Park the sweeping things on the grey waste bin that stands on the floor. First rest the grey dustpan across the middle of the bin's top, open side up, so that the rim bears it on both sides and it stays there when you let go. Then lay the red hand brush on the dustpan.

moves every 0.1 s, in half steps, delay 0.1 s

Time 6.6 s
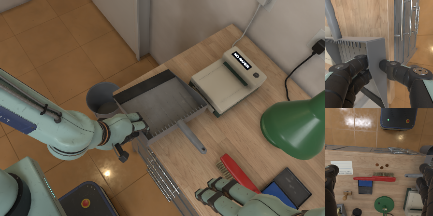C566 R542615242500600500441500580152t500408677i515590678m485590678e484568178 L493685312546583533433556452000t500512675i515490679m485490679e396569307

L538430549
L539424557503498497500
L541420564503496497500
L540420569
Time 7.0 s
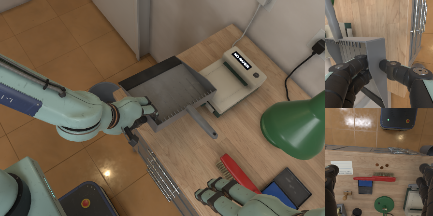C566 R542615242500600500441500580152t500408677i515590678m485590678e484568178 L501671323546582535434558451000t500512675i515490679m485490679e393569307

L537424574503498497500
L534426576503498497500
L527432582503496497500
L520438588t500481491i500522489
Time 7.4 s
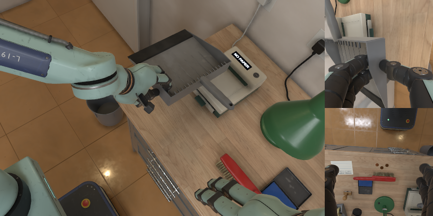C566 R542615242500600500441500580152t500408677i515590678m485590678e484568178 L509655338546581536436558450000t500512675i515490679m485490679e393570310

L509450596503498497500
L501460602503498497500
L487478605503496497500
L474498604
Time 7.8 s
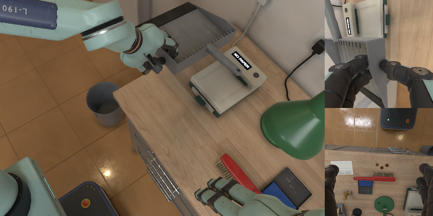C566 R542615242500600500441500580152t500408677i515590678m485590678e484568178 L510645359545581537437558449000t500512675i515490679m485490679e394572314

L461518599503498497500
L453532591503498497500
L446546580503496497500
L440556571503496497500
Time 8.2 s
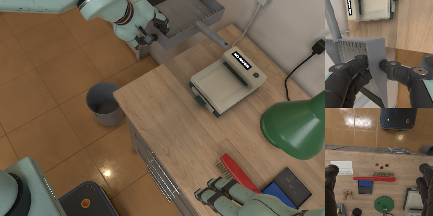C566 R542615243500600500441500580152t500408677i515590678m485590678e484568178 L502650380545581538438559448000t500512675i515490679m485490679e391574318

L438564563
L437568557503498497500
L438572553503496497500
L439576547
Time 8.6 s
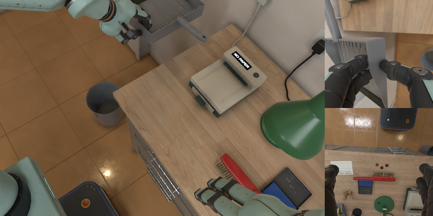C566 R542615243500600500441500580152t500408677i515590678m485590678e484568178 L489665393545580540440560448000t500512675i515490679m485490679e388576322

L437578541
L437580539503498497500t500482492i500522488m500523488
L437582537503496497500
L438584533
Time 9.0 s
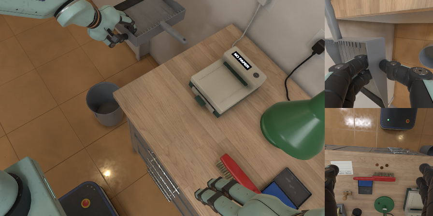C566 R542615243500600500441500580152t500408677i515590678m485590678e484568178 L476682402545579542441561447000t500512675i515490678m485490679e387579327

L439584528502496500500
L438586526
L442586523504498499500
L442588523
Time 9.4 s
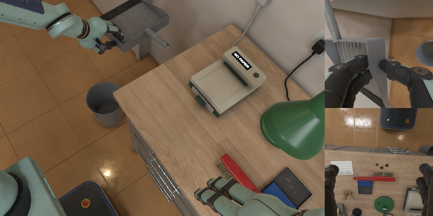C566 R542615242500600500441500580152t500408677i515590678m485590678e484568178 L463702408544579543442561446000t500512675i515490678m485490679e392583334

L443588521503496497500
L441590520
L442590517
L444592515502498500500
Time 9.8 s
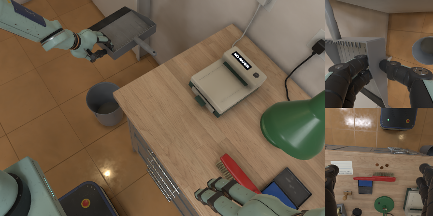C566 R542615242500600500441500580152t500408677i515590678m485590678e484568178 L451721412544578544444562445000t500512675i515490678m485490679e399592342

L447594510504496499500e533562548
L448596508e532570550
L450596505504496499500
L450596505
